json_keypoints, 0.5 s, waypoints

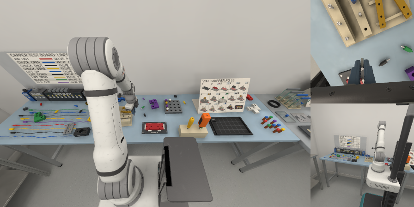R 89 -439 118, 0 0 -100, -24 -97 0, 6. Base. Head -90 46. Camera -77 70 737, 0 -70 -72, -100 0 0
{"arm": {"points": [88.8, -439.0, 238.5, 92.4, -426.0, 118.5, 86.0, -451.7, 118.4]}, "base": [0.0, 0.0, 0.000], "head": [-1.571, 0.800]}

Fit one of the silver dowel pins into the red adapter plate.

{"arm": {"points": [-30.4, -378.6, 224.9, -24.7, -370.2, 104.9, -37.1, -385.9, 104.8]}, "head": [-1.569, 0.800]}
